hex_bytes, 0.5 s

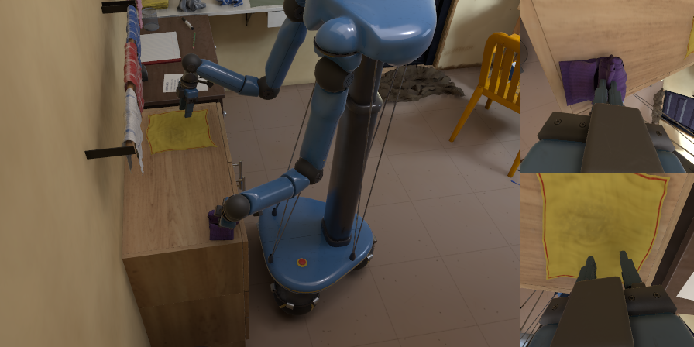R -302 1241 1613, -20 98 -7, -50 -4 87, 45. L -116 1276 1066, -26 82 51, 16 -48 86, 7. Base. Camera 2124, 1 71 71, 100 -1 0

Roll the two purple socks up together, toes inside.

80080080080080080085A7CF7018117D17C2855EF3800800800
